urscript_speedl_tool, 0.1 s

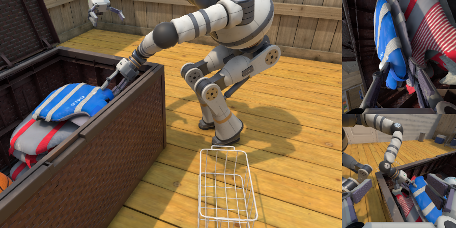R -270 357 1267, 49 43 -76, -81 -9 -58, 120. L -275 599 1084, -69 62 -37, 55 78 29, 43. Camera 1010, -1 56 83, 100 1 0

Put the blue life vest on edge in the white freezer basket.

speedl(in_tool([0.000, 0.000, 0.000, 0.00, 0.00, 0.00]), a=5) # right
rq_move(0) # right
speedl(in_tool([-0.004, -0.136, -0.138, 0.03, 0.00, 0.02]), a=5) # left
rq_move(182) # left
